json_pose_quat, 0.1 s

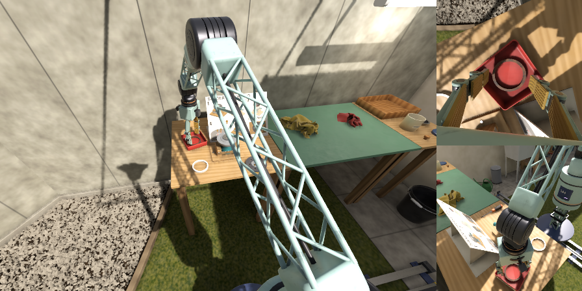R 975 190 53, 0 0 -100, 87 -50 0, 104. Base. Camera 63 194 778, 73 -14 -67, -19 -98 0
{"arm": {"position": [0.975, 0.190, 0.053], "rotation": [0.000, 0.865, 0.502, 0.000], "gripper": 0.104}, "base": [0.000, 0.000, 0.000]}

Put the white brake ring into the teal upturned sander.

{"arm": {"position": [0.975, 0.190, 0.105], "rotation": [0.000, 0.865, 0.502, -0.001]}}
